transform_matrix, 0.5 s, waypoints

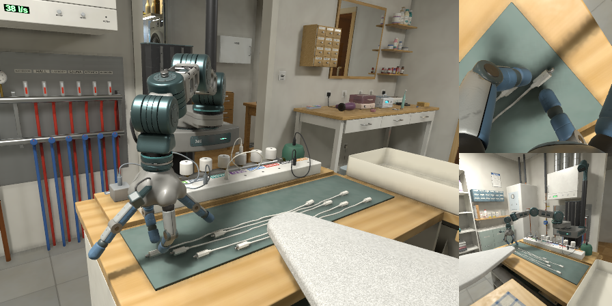R 641 -348 826, 0 0 -100, -100 -7 0, 20, tips 0 -20 157, 124 0 138, 0 19 158, -124 0 138. Base. Camera 1179 -541 1180, -80 53 -28, 54 84 4
matrix: 0.068 -0.998 -0.002 0.641 -0.998 -0.068 -0.002 -0.348 0.002 0.002 -1.000 0.826; gripper: 0.020; thumb: 0.000 -0.020 0.157; index: 0.124 0.000 0.138; middle: 0.000 0.019 0.158; ring: -0.124 0.000 0.138
base: 0.000 0.000 0.000

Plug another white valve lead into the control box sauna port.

matrix: 0.068 -0.998 -0.002 0.635 -0.998 -0.068 -0.002 -0.349 0.002 0.003 -1.000 0.818
